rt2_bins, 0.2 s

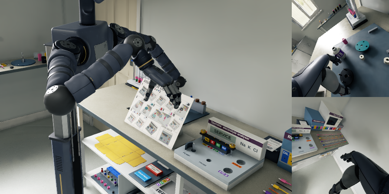R 487 -256 459, 0 0 -100, 100 0 0, 96, tips 15 -12 123, 21 106 124, 4 106 125, -13 107 122, -28 104 102. L 274 596 51, 0 0 -100, 97 -25 0, 82, tips 15 2 124, 24 -95 125, 6 -95 125, -10 -40 66, -22 -39 60. Base. Camera 758 -1229 894, -30 87 -39, 94 33 3

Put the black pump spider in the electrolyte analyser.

0 128 128 128 128 128 128 0 128 128 128 128 128 128 128 128 128 128 128 128 128 128 128 128 128 127 128 128 128 37 128 128 128 128 128 128 128 128 128 128 128 128 128 128 128 128 128 128
